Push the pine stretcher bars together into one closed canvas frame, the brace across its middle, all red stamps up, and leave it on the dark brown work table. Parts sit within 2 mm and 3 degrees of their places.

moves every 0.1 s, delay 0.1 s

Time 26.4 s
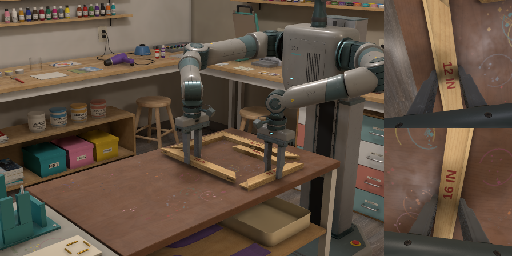C517 R499669695500600500426500433040e503584780 L569671667500600500433500574040e648575648

hold
hold
hold
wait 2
L499498502
hold
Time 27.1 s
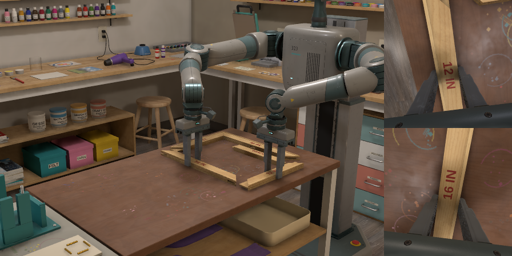C517 R499670695500600500426500433040e504586779 L569670667500600500433500574040e648575648

hold
hold
hold
L500499501500500500522
hold
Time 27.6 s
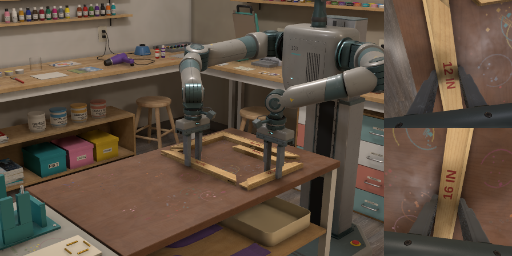C517 R499670695500600500426500433040e504586779 L569670668500600500433500574040e648575648

hold
hold
L500492501
L500480501
L500469509500491500494
L501466524500475500500
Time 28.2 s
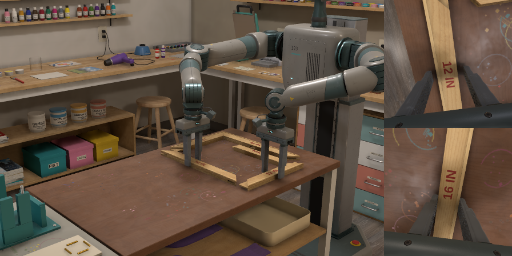C517 R499670695500600500426500433040e504586779 L569668667500600500433500574062e648574648

L501472538500460500500e489483504
L502485546500451499500e483487505
L502496549500447499500e480493505
L502502550500446500500e476500506
L501502551500446500500e474499507
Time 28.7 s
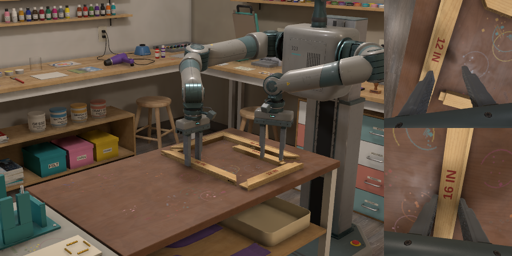C517 R499670695500600500426500433040e504586779 L569659682500600500404500529056e644568649

L501502550501446500500
L502503550501446500500
L502503544501451500500
L502502537500459500500
L501501525501473500500
